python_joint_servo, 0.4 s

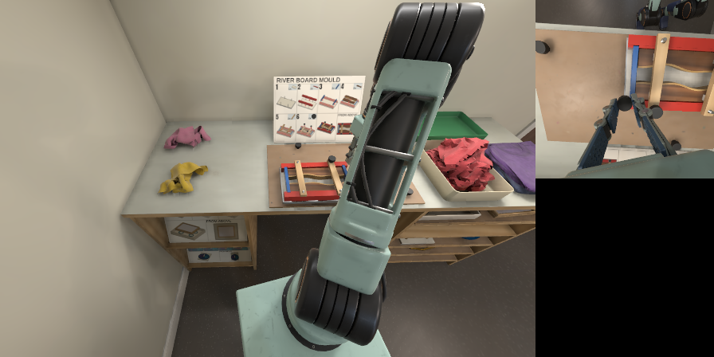R joints 35 38 -6 89 4 53 -48, 460 -347 116, 1 -1 -100, -11 99 -1, 28. Torso joints 378. Base. Camera -6 117 669, 62 -15 -77, -24 -97 0
arm.servo_j([0.603, 0.659, -0.106, 1.551, 0.077, 0.923, -0.841])
arm.gripper.move(0.028)
torso.move(0.378)
base.move(0.000, 0.000, 0.000)

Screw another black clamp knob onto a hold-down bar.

arm.servo_j([0.756, 0.499, 0.106, 1.809, -0.070, 0.837, -1.615])
arm.gripper.move(0.019)
